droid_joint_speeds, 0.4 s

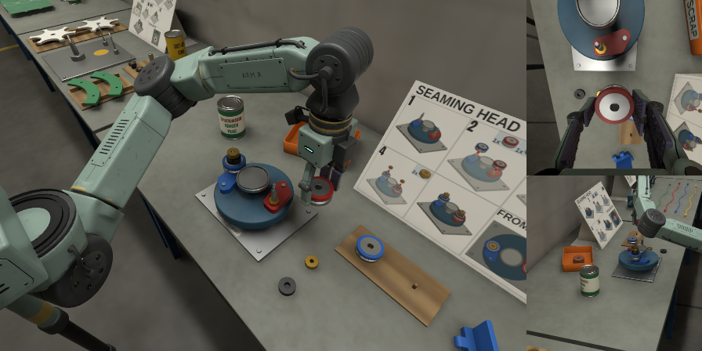R joints -28 109 67 99 -114 -108 14, 631 -202 183, 1 0 -100, 100 -6 1, 56. Torso joints 612. Base. Camera 300 -393 596, 49 50 -72, 70 -71 -2

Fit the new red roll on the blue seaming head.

[-0.59, 0.00, -0.11, 0.39, -0.15, 0.08, 0.17, 0.62, -0.001, 0.000, 0.000, 0.000]
